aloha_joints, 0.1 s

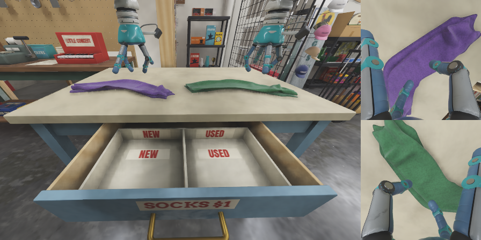R joints 84 36 -66 38 -96 91 128, 642 -286 186, 0 0 -100, 33 94 0, 44, tips 0 -29 123, 96 0 109, 0 29 123, -96 0 109. L joints 94 23 -83 33 -80 87 -84, 633 155 188, -1 0 -100, -39 -92 1, 43, tips 0 28 123, 93 0 112, 0 -28 123, -96 0 108. Torso joints 379. Base. Head 0 34. Camera 169 0 283, 82 0 -57, 0 -100 0
[1.632, 0.393, -1.446, 0.582, -1.399, 1.510, -1.466, 0.34, 0.000, 0.028, 0.123, 0.093, 0.000, 0.112, 0.000, -0.028, 0.123, -0.096, 0.000, 0.108, 1.474, 0.622, -1.145, 0.668, -1.670, 1.592, 2.234, 0.35, 0.000, -0.029, 0.123, 0.096, 0.000, 0.109, 0.000, 0.029, 0.123, -0.096, 0.000, 0.109, 0.379, 0.000, 0.000, 0.000, 0.001, 0.601]

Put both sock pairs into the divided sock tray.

[1.633, 0.398, -1.446, 0.593, -1.399, 1.509, -1.460, 0.34, 0.000, 0.028, 0.123, 0.096, 0.000, 0.108, 0.000, -0.028, 0.123, -0.096, 0.000, 0.109, 1.472, 0.627, -1.144, 0.679, -1.670, 1.592, 2.239, 0.35, 0.000, -0.029, 0.123, 0.096, 0.000, 0.109, 0.000, 0.029, 0.123, -0.096, 0.000, 0.109, 0.379, 0.006, 0.000, 0.006, 0.000, 0.601]
